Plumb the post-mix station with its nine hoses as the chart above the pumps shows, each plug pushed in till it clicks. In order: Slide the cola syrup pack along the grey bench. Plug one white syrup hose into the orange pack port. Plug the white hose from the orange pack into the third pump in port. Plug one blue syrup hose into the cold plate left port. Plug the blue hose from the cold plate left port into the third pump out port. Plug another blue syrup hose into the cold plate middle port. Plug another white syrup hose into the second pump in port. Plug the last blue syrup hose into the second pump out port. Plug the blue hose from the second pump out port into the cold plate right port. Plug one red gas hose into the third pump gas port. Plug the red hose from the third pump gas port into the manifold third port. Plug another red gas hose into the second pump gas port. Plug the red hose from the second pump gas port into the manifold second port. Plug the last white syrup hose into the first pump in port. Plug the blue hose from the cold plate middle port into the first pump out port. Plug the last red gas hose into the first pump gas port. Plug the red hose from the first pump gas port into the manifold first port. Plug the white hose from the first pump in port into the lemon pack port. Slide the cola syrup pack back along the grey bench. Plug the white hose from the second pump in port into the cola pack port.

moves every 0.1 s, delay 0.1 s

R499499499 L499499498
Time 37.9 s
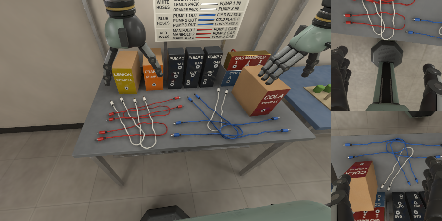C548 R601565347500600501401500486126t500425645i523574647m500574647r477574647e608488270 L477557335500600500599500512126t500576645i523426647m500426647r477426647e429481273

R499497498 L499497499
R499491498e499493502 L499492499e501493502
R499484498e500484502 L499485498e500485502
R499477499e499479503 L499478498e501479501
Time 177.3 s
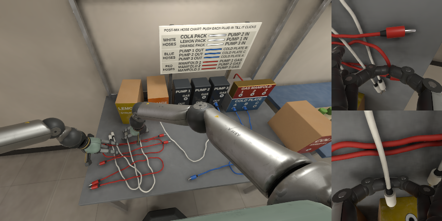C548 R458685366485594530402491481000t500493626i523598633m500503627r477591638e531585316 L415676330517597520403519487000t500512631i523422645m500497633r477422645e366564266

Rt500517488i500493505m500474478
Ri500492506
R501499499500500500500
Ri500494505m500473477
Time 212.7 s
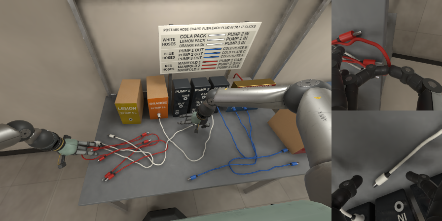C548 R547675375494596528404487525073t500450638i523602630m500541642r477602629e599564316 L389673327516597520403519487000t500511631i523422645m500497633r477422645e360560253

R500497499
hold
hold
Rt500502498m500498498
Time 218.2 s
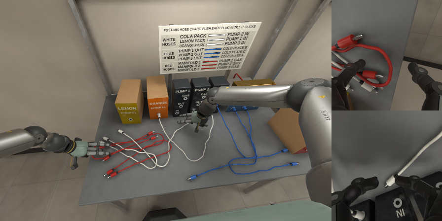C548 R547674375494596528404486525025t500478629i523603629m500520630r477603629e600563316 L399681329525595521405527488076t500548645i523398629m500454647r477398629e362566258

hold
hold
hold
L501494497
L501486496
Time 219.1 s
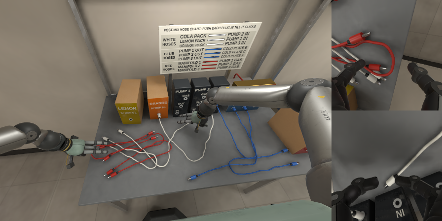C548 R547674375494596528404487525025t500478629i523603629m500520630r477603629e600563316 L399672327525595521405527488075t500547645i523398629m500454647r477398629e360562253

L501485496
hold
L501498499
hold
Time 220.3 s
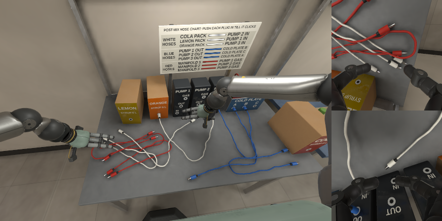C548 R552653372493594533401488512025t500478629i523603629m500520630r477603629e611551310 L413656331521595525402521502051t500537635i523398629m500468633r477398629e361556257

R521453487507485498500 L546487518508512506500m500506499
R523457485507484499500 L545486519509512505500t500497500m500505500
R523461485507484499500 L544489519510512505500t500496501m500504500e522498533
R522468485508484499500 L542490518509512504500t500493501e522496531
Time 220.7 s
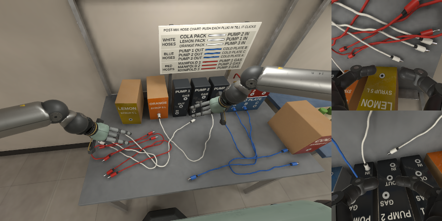C548 R561633366488591540401492488025t500478629i523603629m500521630r477603629e626544294 L433652340517593533403510521035t500529628i523398629m500476630r477398629e368556271

R522473486508484500500 L539490517509512504500t500493499i500502502m500507497r500500501e520496528
R523476486507484501500 L530492512507509503500t500500501i500499500m500501500
R522473486507483501500 L522494508505506501500t500498501
R521471485508483502500 L511496504503503500500t500496498i500501501m500508497r500502502
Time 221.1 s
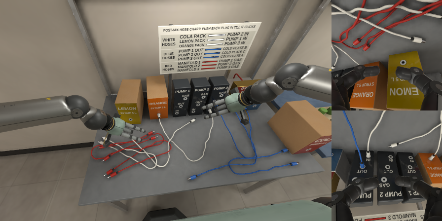C548 R571621360477585547407495464025t500478629i523603629m500521630r477603629e638547274 L449648347518589542407501537024t500523628i523398630m500482629r477397629e376554283

R521470484508484502500 Lt500488494i500504504m500518490r500504504
R519472483508485502500 Lt500499500i500499499m500498501r500500499
R516475483507486502500 Lr500499499
R511480485506489502500
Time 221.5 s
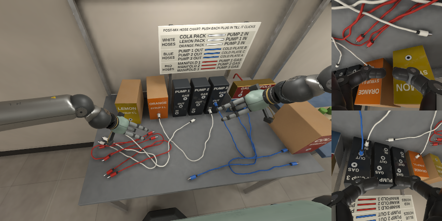C548 R579609354464579550418498443025t500478629i523603629m500521630r477603629e644554255 L452647349519588543408500540008t500517626i523400631m500492624r477400632e377555284

R507485488505492502500 Li500499499
R502491493
hold
hold
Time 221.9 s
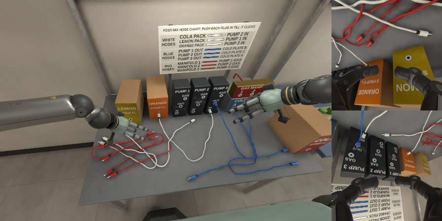C548 R583602350456574550426501433025t500478629i523603629m500521630r477603629e645558246 L452647349519588543408500540024t500522629i523397629m500480630r477398629e377555285

R499499499
hold
hold
R499499498
R498499498 L498499499
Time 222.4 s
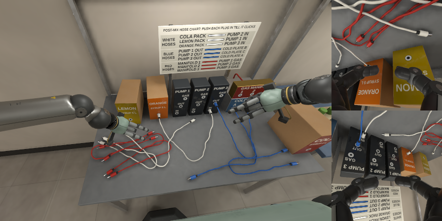C548 R583602349456574550426501433025t500478629i523603629m500521630r477603629e645558246 L452647349519588543408500540025t500522629i523397629m500480630r477398629e377555284

hold
hold
hold
B500496500
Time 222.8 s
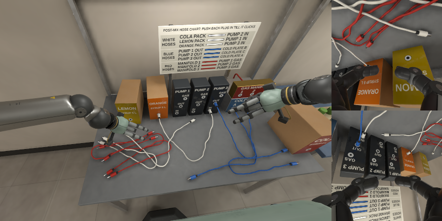C548 R583602349456574550426501433025t500478629i523603629m500521630r477603629e645558246 L451647349519588543408500540025t500522629i523397629m500480630r477398629e377555284

B500484500
B501469499
B501458499
B501455498
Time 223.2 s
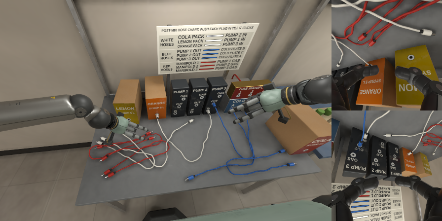C548 R584601349456575550426502433025t500478629i523603629m500521630r477603629e648558246 L453647349519588543408501540025t500522629i523397629m500480630r477398629e380555285

B500461498
B500472499
L493500497
hold
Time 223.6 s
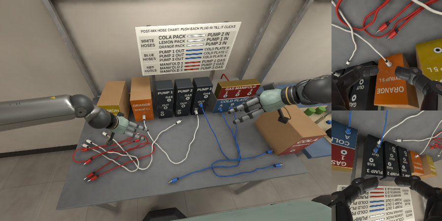C548 R582603349455574550426500433025t500478629i523603629m500521630r477603629e642558245 L450647349518588543408499540025t500522629i523397629m500480630r477398629e374555283

hold
hold
hold
hold
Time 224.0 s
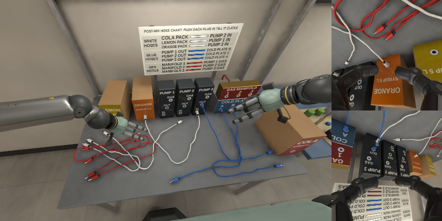C548 R583601349456574550426501433025t500478629i523603629m500521630r477603629e647558246 L452647349519588543408501539025t500522629i523397629m500480630r477398629e379555284

hold
hold
hold
hold
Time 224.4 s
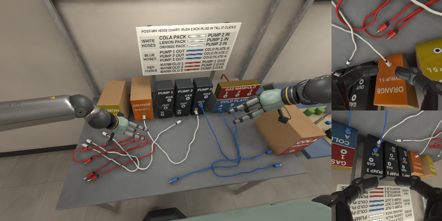C548 R583602349455574550426501433025t500478629i523603629m500521630r477603629e644558246 L451647349518588543408500540025t500522629i523397629m500480630r477398629e376555284

L511502504499503500500
L524506510498507500500
L535509515497510500500
L540511518496512499500
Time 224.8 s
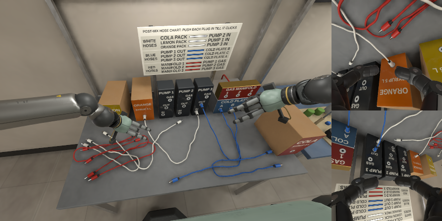C548 R583602349456574550426501433025t500478629i523603629m500521630r477603629e645558246 L456649351521589541410501544025t500522629i523397629m500480630r477398629e381556288

L543511519496513499500e539506529
L544512519496514500500e544505529
R499499498 L544512519496514500500e549506528
L544513519495514500500
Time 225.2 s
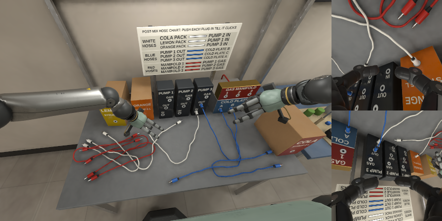C548 R583602349456574550426501433025t500478629i523603629m500521630r477603629e645558246 L475654359528591530420504560025t500522629i523397629m500480630r477398629e397558300

L544514519496513500500
L542517518496513500500
L536523515497511500500
L530528513498508500500
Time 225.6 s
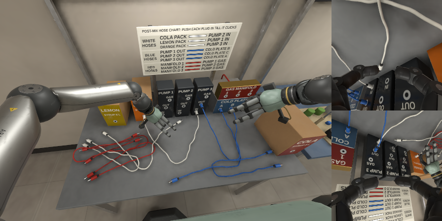C548 R583602349456574550426501433025t500478629i523603629m500521630r477603629e645558245 L494661368532593517434509575025t500522629i523397629m500480630r477398629e420562309

L518527509499504500500
L509520505500502500500
L502511501
hold
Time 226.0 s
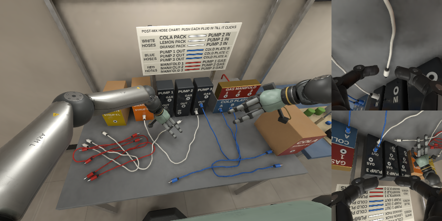C548 R582602349456574550426501433025t500478629i523603629m500521630r477603629e644558245 L503672372534593512441511580025t500522629i523397629m500480630r477398629e437570310

L498499499
hold
L500499499
hold
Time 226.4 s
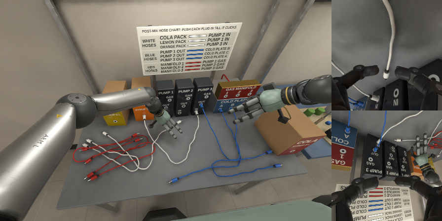C548 R583602349456574550426501433025t500478629i523603629m500521630r477603629e645558246 L503673373533593512441511580025t500522629i523397629m500480630r477398629e438571310

L500499499
hold
hold
L499499499
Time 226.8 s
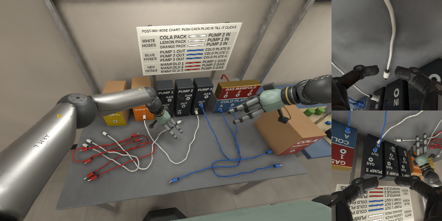C548 R583602349456574550426501433025t500478629i523603629m500521630r477603629e645558246 L504673373533593512441511580025t500522629i523397629m500480630r477398629e438571310

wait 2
L503506503t500496500m500503500
L507513507t500494498i500502502m500508497r500502501
L510516507t500498500i500500499m500501500r500500499
L509515507t500498499i500501500m500503499r500499500
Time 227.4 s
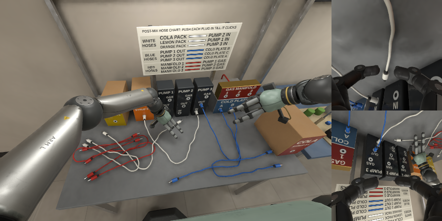C548 R583602349456574550426501433025t500478629i523603629m500521630r477603629e645558246 L505677375533593512441511580020t500520629i523398629m500483630r477398630e444574310

L505516504t500492496i500502502m500512494r500502502
L502513501t500501500i500498498m500500501r500499500
L500510499t500501501i500497497
L499508498i500496496m500493504
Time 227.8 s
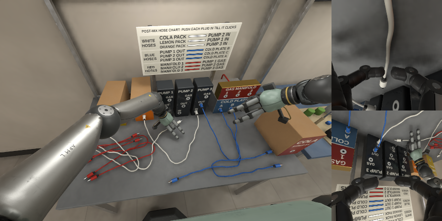C548 R582602349456574550426501433025t500478629i523603629m500521630r477603629e644558246 L508683377533594512441511580007t500515627i523401632m500490627r477399630e454580307

hold
L499500498i500497498
L499500498t500501501
Li500496496
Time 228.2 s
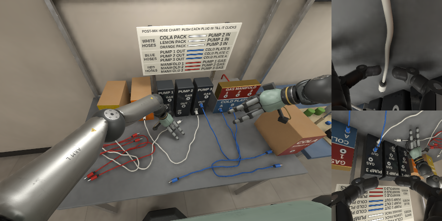C548 R582602349456574550426501433025t500478629i523603629m500521630r477603629e645558246 L508686377533593512441510580016t500517628i523401632m500484630r477397629e457582306

Li500498498
Lt500499502m500502500
L499501497t500496501m500505500
hold
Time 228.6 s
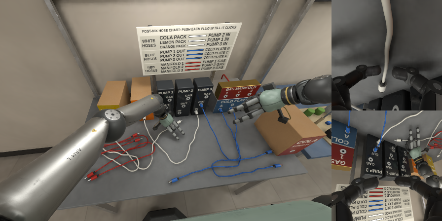C548 R582602349456574550426501433025t500478629i523603629m500521630r477603629e645558246 L508686378533593513441510580016t500517628i523398629m500484631r477398629e458582306

Lt500497501m500505500
L499502496t500497501m500505500
Lm500505500
Lt500498501m500505500
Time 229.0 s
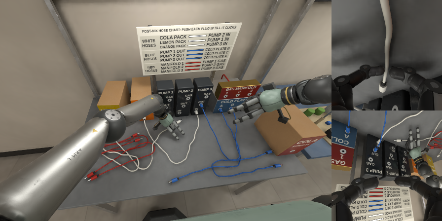C548 R582602349456574550426501433025t500478629i523603629m500521630r477603629e645558246 L508686378533593513441510580006t500513628i523398629m500490631r477398629e458582305

Lt500497501m500505500
Lm500505500
L500502496t500496501m500503499
Lt500499499i500501501m500504497
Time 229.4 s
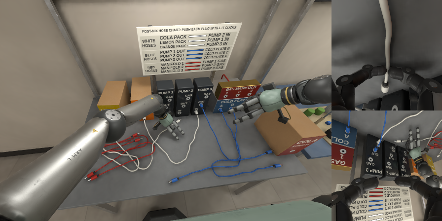C548 R582602349456574550426501433025t500478629i523603629m500521630r477603629e645558246 L508686378533593513441510580001t500511628i523398629m500492632r477398629e458582306

Lt500497499i500506505m500507496r500504503
Lr500507506
Li500506505
Li500506505r500506505
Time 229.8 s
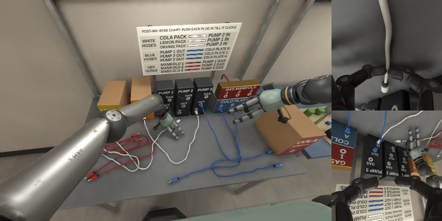C548 R582602349456574550426501433025t500478629i523603629m500521630r477603629e645558246 L508686378533594513441510580001t500511628i523402633m500492631r477401632e458582305

Li500507505r500506504
hold
L500501496t500496498i500504503m500510494r500502501
L500499496t500489493i500505503m500520486r500503502
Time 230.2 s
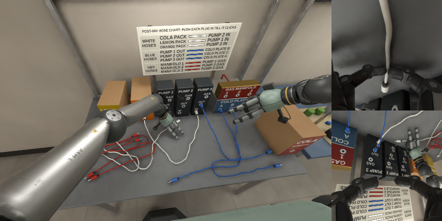C548 R582602349456574550426501433025t500478629i523603629m500521630r477603629e645558246 L508686378533594513441510580001t500511628i523406636m500492631r477408638e458582305

L500496496t500483488m500529476r500505503
L499493497t500480485i500505504m500531471r500506504
L498491498i500507504r500506503
L499493498t500481486i500507504m500529474r500506503
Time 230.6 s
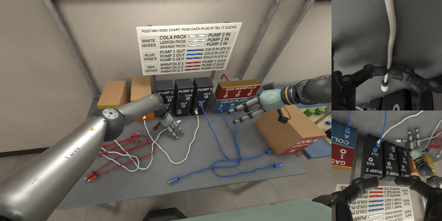C548 R582602349456574550426501433025t500478629i523603629m500521630r477603629e644558246 L508685377533594512441511580000t500511628i523410639m500494631r477413640e456581306

Lt500484489m500526479r500506503
Lt500487492i500507504m500521484r500507503
Lt500490494i500507504m500517488r500507503
Li500505502m500518488
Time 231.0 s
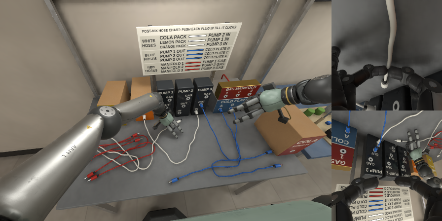C548 R582602349456574550426501433025t500478629i523603629m500521630r477603629e645558246 L508683377533594512441510580000t500511629i523417643m500494631r477420644e455580307

Li500501500r500502501
L498498498
L497498498i500502501m500518487r500499500
hold
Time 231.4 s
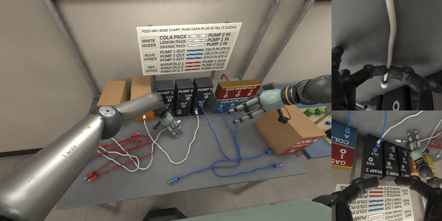C548 R582602349456574550426501433025t500478629i523603629m500521630r477603629e644558246 L508683377533593512441511580000t500511629i523420644m500494632r477424646e455580307

hold
Li500501500
hold
hold
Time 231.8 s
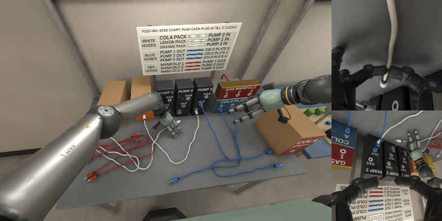C548 R582602349456574550426501433025t500478629i523603629m500521630r477603629e645558246 L508683377533593512441511580000t500511629i523422645m500494632r477423646e454579307

L503498490499497499500
L508497482498494498500
L512498475497491497500r500499499
L514501472497490497500
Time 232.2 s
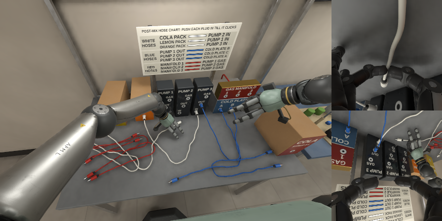C548 R582602349456574550426501433025t500478629i523603629m500521630r477603629e644558245 L510683374534593512438513577000t500511629i523422645m500494632r477423646e449579308

L514503474497491497500
L511503481497493497500e496504499
L506502489498496498500
hold
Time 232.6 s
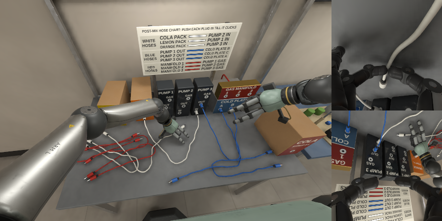C548 R583602349456574550426501433025t500478629i523603629m500521630r477603629e645558246 L516684364536592513429519567000t500511629i523422645m500494632r477422645e443581308

hold
hold
hold
hold
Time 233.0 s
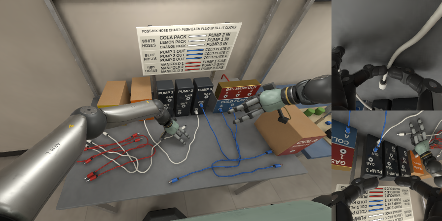C548 R582602349456574550426501433025t500478629i523603629m500521630r477603629e645558246 L516684363537592513428520567000t500511629i523422645m500494632r477422645e442581307

L499500499
hold
hold
hold
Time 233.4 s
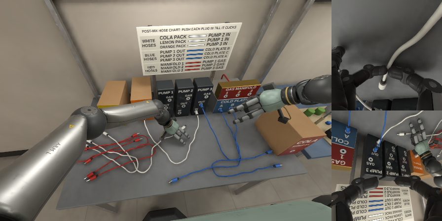C548 R582602349456574550426501433025t500478629i523603629m500521630r477603629e645558246 L516684363537592513428520567000t500511629i523422645m500494632r477422645e443581307

Lt500491494i500498499m500516489r500498499
Lt500497497i500489494m500506494r500489494
Lt500505499i500484491m500494498r500483490
Lt500507500i500481488m500490499r500481488
Lt500508500i500484489m500489499r500484489
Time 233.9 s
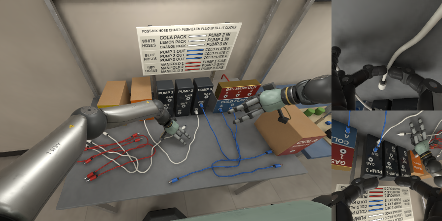C548 R582602349456574550426501433025t500478629i523603629m500521630r477603629e645558246 L516684363537592513428520567002t500512628i523414641m500492631r477413640e443581307

Lt500505501i500489492
Lm500497500
hold
hold
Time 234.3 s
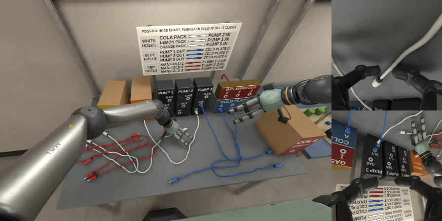C548 R582602349456574550426501433025t500478629i523603629m500521630r477603629e645558246 L516684363537592513428520567018t500518629i523397629m500482630r477398629e443581307

hold
L504500503503500500500
L508501508505501499500
L510501509505502499500
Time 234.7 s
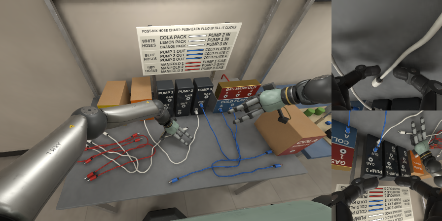C548 R582602349456574550426501433025t500478629i523603629m500521630r477603629e645558246 L517685364537592514428518567019t500519629i523397629m500483630r477397629e443581307

L510500508505502499500
L509500507505502499500
L508500507505502499500
L507500507504502498500
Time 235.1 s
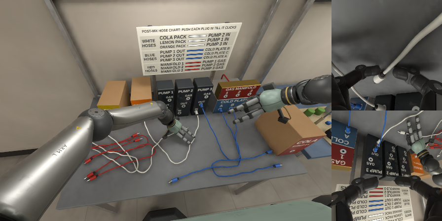C548 R582602349456574550426501433025t500478629i523603629m500521630r477603629e644558246 L521685368538590520430514570018t500518629i523397629m500483630r477397629e447583307

L507499506504502498500
L504499503
hold
hold
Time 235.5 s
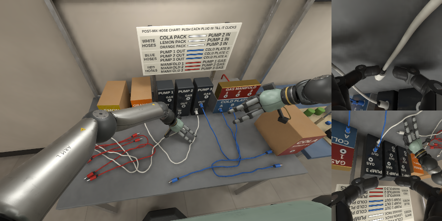C548 R582602349456574550426501433025t500478629i523603629m500521630r477603629e644558246 L524685371541588523433512573018t500518629i523397629m500483630r477397629e450583306

hold
L500500499t500496500m500503500
L501500500t500494500m500505500
L502500501
